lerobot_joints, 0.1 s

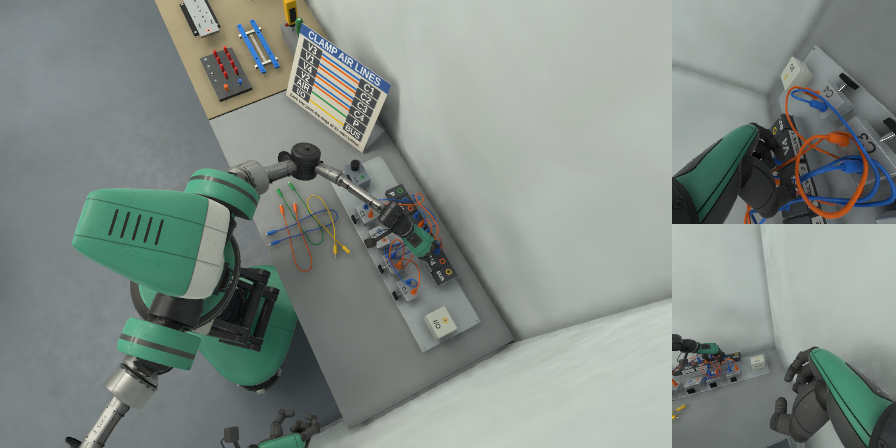R joints 77 109 -58 128 136 -40 13, 415 -258 321, 7 70 -71, 98 9 19, 13, tips 17 27 107, 17 67 108, 6 43 74, -10 41 66, -22 39 60. L joints 54 51 -42 93 48 -59 -15, 633 298 90, 26 33 -91, -80 61 -1, 5, tips 17 -33 106, 18 -62 108, 6 -43 74, -9 -40 66, -21 -39 59. Torso joints 231. Base. Camera 480 -200 1425, -9 35 -93, 96 26 0
{"right_j1.pos": 77.5, "right_j2.pos": 109.0, "right_j3.pos": -57.5, "right_j4.pos": 127.5, "right_j5.pos": 135.7, "right_j6.pos": -39.7, "right_j7.pos": 12.9, "right_grip.pos": 14, "right_thumb_x.pos": 16.9, "right_thumb_y.pos": 26.9, "right_thumb_z.pos": 106.9, "right_index_x.pos": 17.4, "right_index_y.pos": 66.6, "right_index_z.pos": 107.7, "right_middle_x.pos": 6.1, "right_middle_y.pos": 43.4, "right_middle_z.pos": 74.0, "right_ring_x.pos": -10.0, "right_ring_y.pos": 40.5, "right_ring_z.pos": 66.3, "right_little_x.pos": -21.7, "right_little_y.pos": 39.3, "right_little_z.pos": 59.6, "left_j1.pos": 53.6, "left_j2.pos": 51.1, "left_j3.pos": -42.1, "left_j4.pos": 92.7, "left_j5.pos": 48.5, "left_j6.pos": -59.3, "left_j7.pos": -15.1, "left_grip.pos": 5, "left_thumb_x.pos": 17.4, "left_thumb_y.pos": -32.6, "left_thumb_z.pos": 106.3, "left_index_x.pos": 18.2, "left_index_y.pos": -61.9, "left_index_z.pos": 108.1, "left_middle_x.pos": 6.3, "left_middle_y.pos": -43.1, "left_middle_z.pos": 74.5, "left_ring_x.pos": -9.5, "left_ring_y.pos": -40.4, "left_ring_z.pos": 65.7, "left_little_x.pos": -21.1, "left_little_y.pos": -38.9, "left_little_z.pos": 59.4, "t1.pos": 231.1, "forward.pos": 0.0, "left.pos": 0.0, "turn_left.pos": 0.0}

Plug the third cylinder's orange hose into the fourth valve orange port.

{"right_j1.pos": 77.5, "right_j2.pos": 109.0, "right_j3.pos": -57.5, "right_j4.pos": 127.5, "right_j5.pos": 135.7, "right_j6.pos": -39.7, "right_j7.pos": 12.9, "right_grip.pos": 14, "right_thumb_x.pos": 17.0, "right_thumb_y.pos": 26.5, "right_thumb_z.pos": 107.0, "right_index_x.pos": 17.4, "right_index_y.pos": 66.8, "right_index_z.pos": 107.5, "right_middle_x.pos": 6.3, "right_middle_y.pos": 43.4, "right_middle_z.pos": 74.0, "right_ring_x.pos": -10.1, "right_ring_y.pos": 40.5, "right_ring_z.pos": 65.9, "right_little_x.pos": -21.5, "right_little_y.pos": 39.1, "right_little_z.pos": 59.5, "left_j1.pos": 53.7, "left_j2.pos": 51.2, "left_j3.pos": -42.0, "left_j4.pos": 92.9, "left_j5.pos": 48.6, "left_j6.pos": -59.6, "left_j7.pos": -15.0, "left_grip.pos": 5, "left_thumb_x.pos": 17.6, "left_thumb_y.pos": -32.7, "left_thumb_z.pos": 106.8, "left_index_x.pos": 17.5, "left_index_y.pos": -62.1, "left_index_z.pos": 108.4, "left_middle_x.pos": 6.3, "left_middle_y.pos": -43.2, "left_middle_z.pos": 74.7, "left_ring_x.pos": -9.5, "left_ring_y.pos": -40.1, "left_ring_z.pos": 66.0, "left_little_x.pos": -20.9, "left_little_y.pos": -38.9, "left_little_z.pos": 59.4, "t1.pos": 231.1, "forward.pos": 0.1, "left.pos": 0.0, "turn_left.pos": 0.0}
